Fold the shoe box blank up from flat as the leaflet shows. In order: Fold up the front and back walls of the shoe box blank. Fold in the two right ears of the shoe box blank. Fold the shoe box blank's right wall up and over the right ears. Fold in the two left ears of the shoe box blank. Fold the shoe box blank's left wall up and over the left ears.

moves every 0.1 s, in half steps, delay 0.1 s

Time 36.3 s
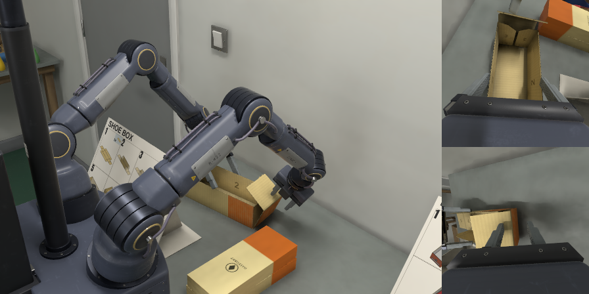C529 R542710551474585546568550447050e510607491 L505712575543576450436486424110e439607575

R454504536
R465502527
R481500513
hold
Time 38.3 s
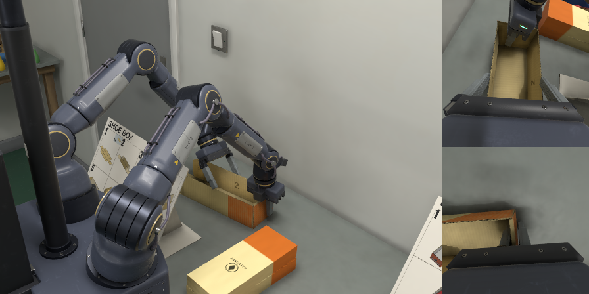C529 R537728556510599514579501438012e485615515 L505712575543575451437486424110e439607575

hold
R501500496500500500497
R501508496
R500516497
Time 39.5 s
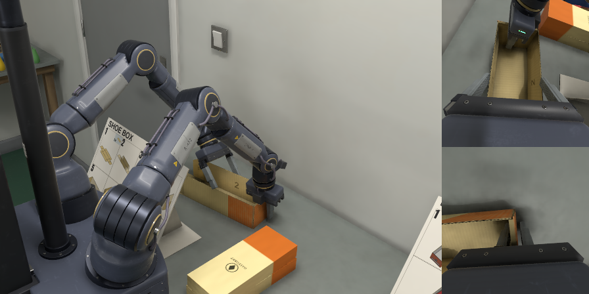C529 R536731556510599513579500438020e486618516 L505712575543575451437487424110e440607575

hold
hold
hold
hold
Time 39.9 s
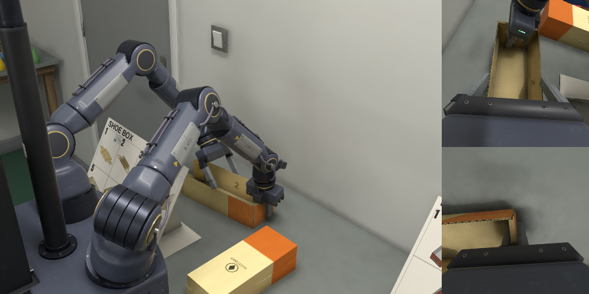C529 R536731556510599513579500438007e486618516 L505712575543575451437487424110e440607575

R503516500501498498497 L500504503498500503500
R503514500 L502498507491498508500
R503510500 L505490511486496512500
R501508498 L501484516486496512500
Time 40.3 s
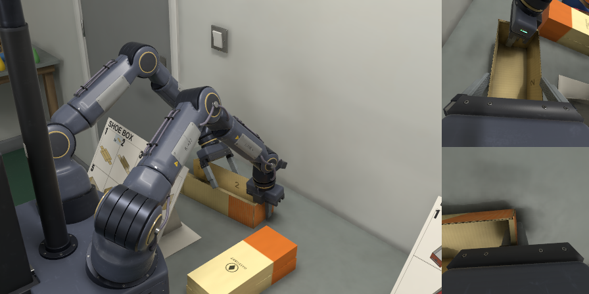C529 R537731556510599513578500438006e486618516 L506712576540575447439479424110e441609576

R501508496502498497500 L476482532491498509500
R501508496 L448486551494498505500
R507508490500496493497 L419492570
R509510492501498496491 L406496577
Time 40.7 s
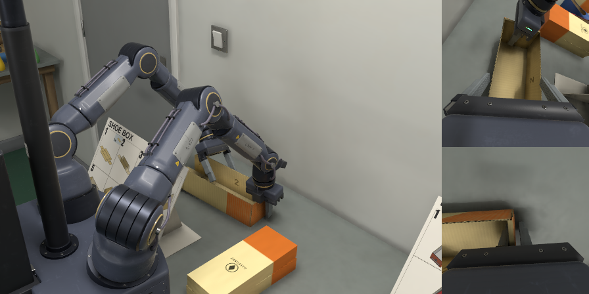C529 R536731556509599513578501438017e486617516 L497710585539574445441474423110e437609580

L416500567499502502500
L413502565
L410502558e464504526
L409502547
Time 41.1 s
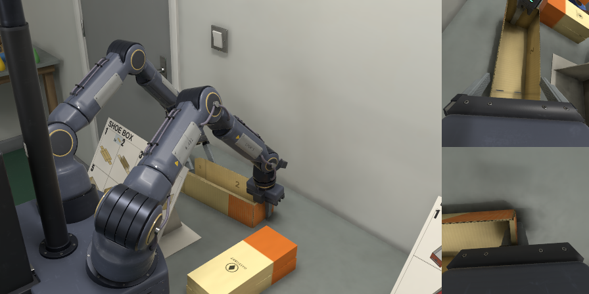C529 R536731556510599513578501438007e486617516 L479711599539574444441474424110e428610586

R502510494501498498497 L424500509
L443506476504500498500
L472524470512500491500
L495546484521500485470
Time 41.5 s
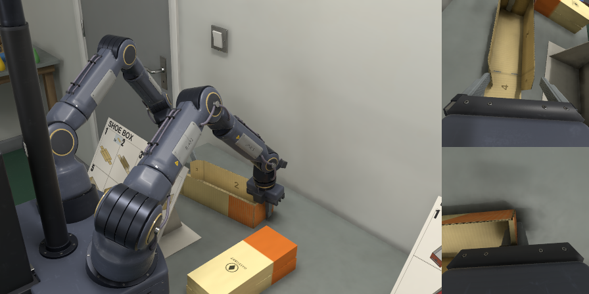C529 R537731556510599513579501439006e486617516 L468713598541574447440478423110e422606588

R501510496 L507558498525500483500
R501510496501502498506 L509558504525500483460
L512548511518502486460
L512532514510502493460
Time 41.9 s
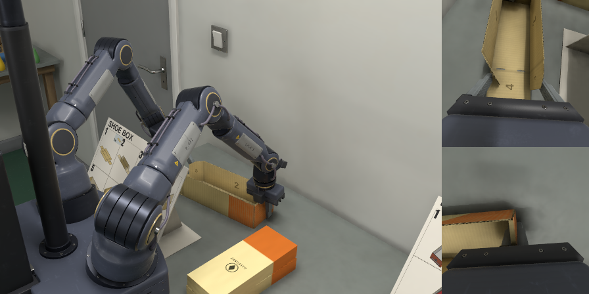C529 R537731556510599513579500439006e486617516 L469724599550576459438497421085e419611591

L510518510505500496490
L506506502503500500474
hold
L502498497500500500490
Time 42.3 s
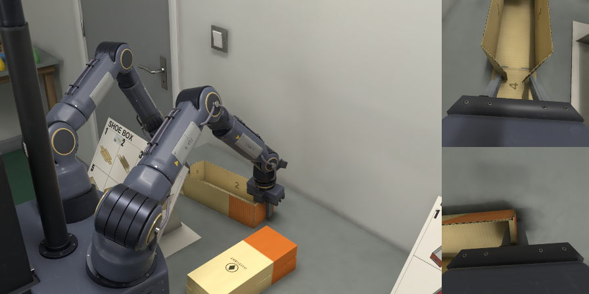C529 R537731556510599513579500438006e486617516 L470726601550577460438500422059e419613592

L501498498500498500490
L501498498500498500490
L500498497500500500484
hold
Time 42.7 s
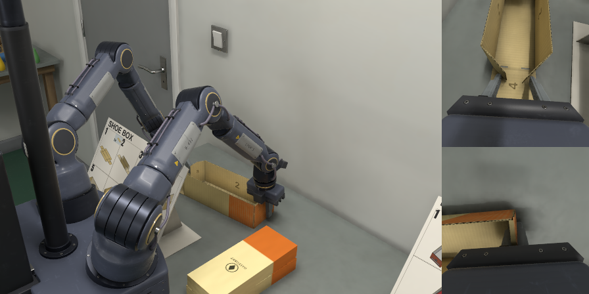C529 R537731556510599513579500438006e486617516 L470726601551577460439500421061e419613592

hold
hold
hold
L504500495
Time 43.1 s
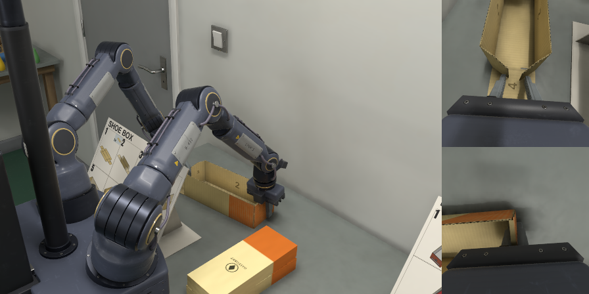C529 R537731556510599513579500438006e486617516 L470726601551576460438500421041e419613592

L519500484
L538498468500500500514
L548498461
L546498461500500500530
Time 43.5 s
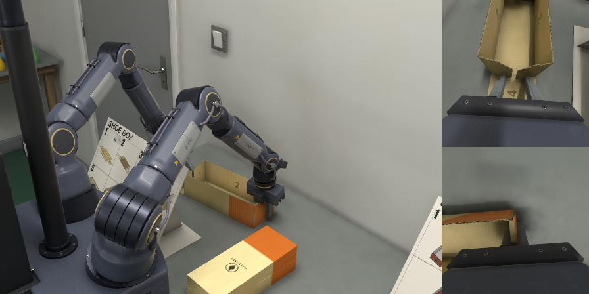C529 R537731556510599513579500438006e486617516 L476726596550577460438500421041e423613591

L534498470
L525498479501500498530
L514498488
L506500492500500500500
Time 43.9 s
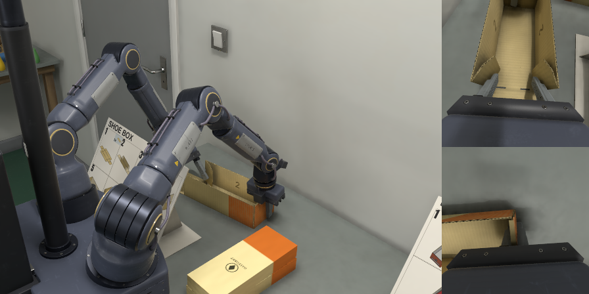C529 R537731556510599513579500438006e486617516 L482726592551577460438500421074e425612589

L501500496
hold
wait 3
L501500498
hold
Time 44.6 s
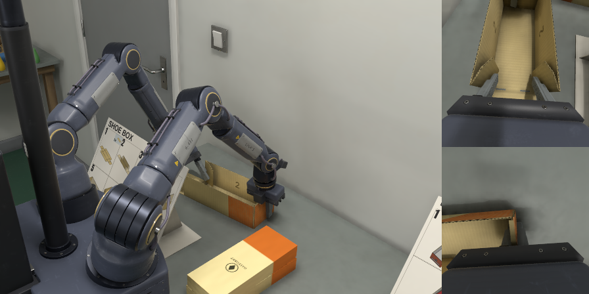C529 R537731556510599513579500438006e486617516 L482726592551577460438500421074e425612589

hold
hold
L475496517500500500490
L450490538500496500490
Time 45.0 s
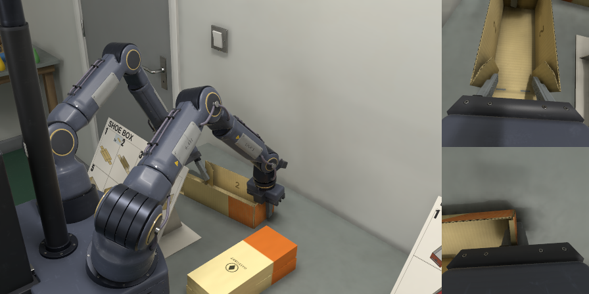C529 R537731556510599513579500438006e486617516 L482726592551576460438500421074e425612589

L435480559499480504460
L438474564500460510460
L441476563498440516460
L443482565499426519462e475456484
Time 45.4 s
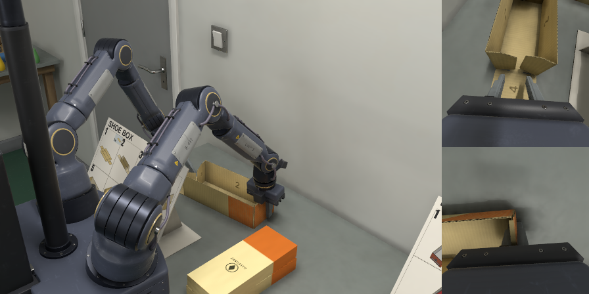C529 R537731556510599513579500438006e486617516 L470723604554579470454497411031e416606590

L442488562497420520500
L441492561497420520500
L437498558497418520500
L441502553499420522500
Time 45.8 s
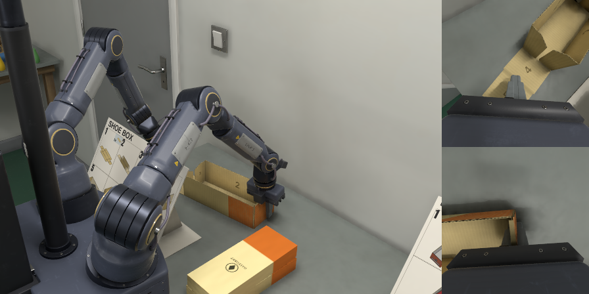C529 R537731556510599513579500438006e486617516 L457721617551586498510492401000e413599587

L446508547499420522500
L449512542499422519500
L456516532500428517500
L466518522498440516500
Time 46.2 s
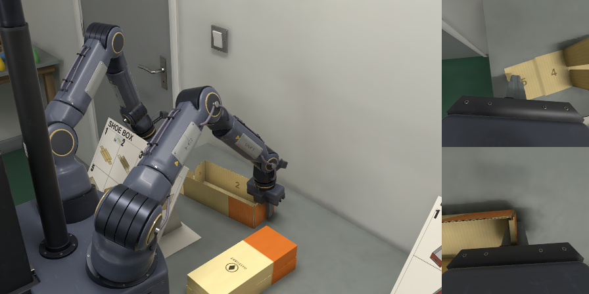C529 R537731556510599513579500438006e486617516 L446723627533592521562496422000e419598583

L479524515499464512500
L486530509501484506500
L489530505502494501500
L496524499
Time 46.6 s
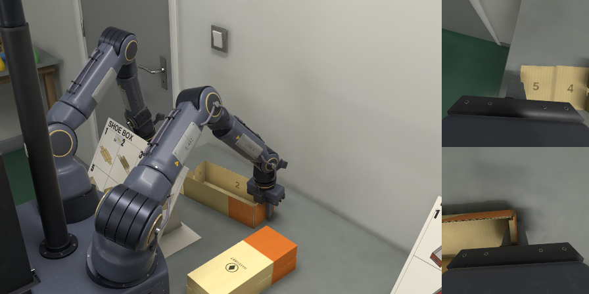C529 R537731556510599513579500438006e486617516 L442728630521594527579500438000e424602584

L501516498
L502512497
hold
L500502497
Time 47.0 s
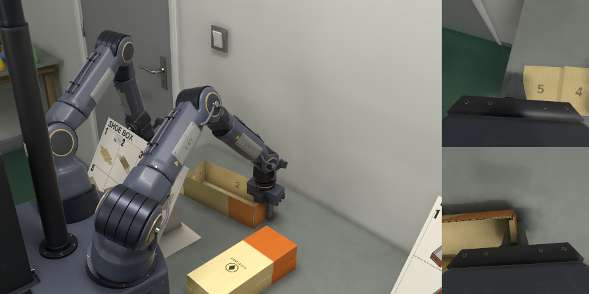C529 R537731556510599513579500438006e486617516 L442732630521594527579500438000e422604586

hold
hold
L505500496
L510500493
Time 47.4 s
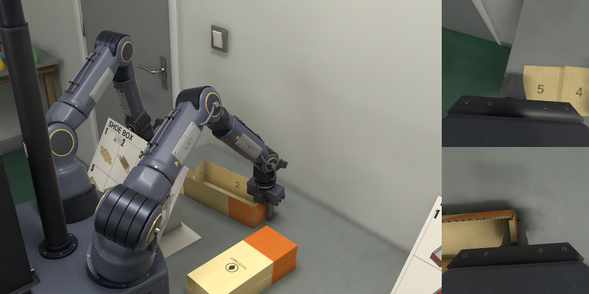C529 R537731556510599513579500438006e486617516 L442732630521594527579500438000e422604586

L514500491
L514500491
L513500489
hold
